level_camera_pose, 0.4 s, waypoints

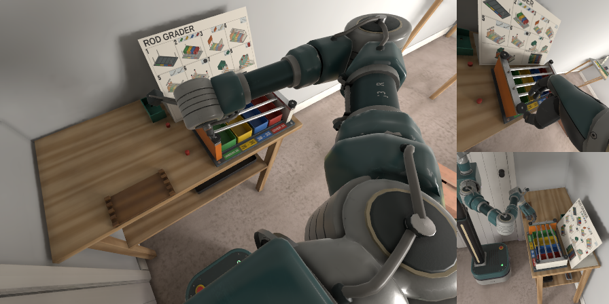R -39 450 358, 0 100 1, 26 0 97, 37, tips 15 21 124, 24 73 125, 7 72 125, -10 40 66, -22 39 60. Base. Head -32 59. Camera 629, 0 85 52, 100 0 0
R490613339500600501526500597037t500500500i500500500m500500500r500500500l500500500 B500500500 E500500

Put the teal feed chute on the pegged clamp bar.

R491612339500600501526499597037 B520506500
